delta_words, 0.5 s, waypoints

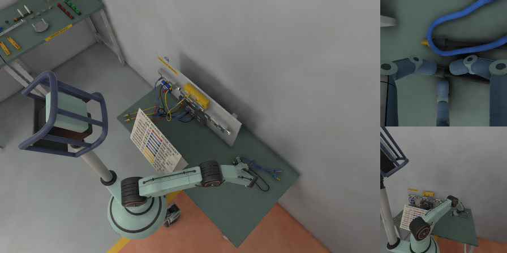R 282 1511 427, -11 82 57, 15 58 -80, 22, tips 0 -20 133, 16 8 132, -18 8 132. Base. Camera 2278, -2 90 43, 100 2 0

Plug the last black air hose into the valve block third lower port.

R left 4 down 4 near 2 ccw 19 open 1t500500500i501502501m501503501 B500500499
